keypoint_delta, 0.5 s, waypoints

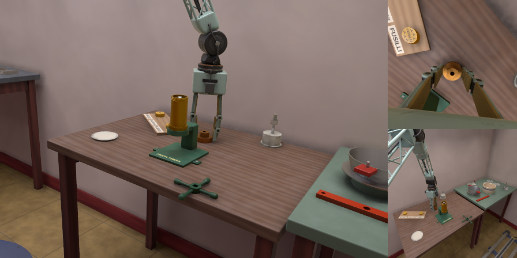R 69 411 1209, 0 100 0, 100 0 2, 61. Camera 1198, 2 31 95, 100 -7 0

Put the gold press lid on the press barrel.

R480367464520501464481500539
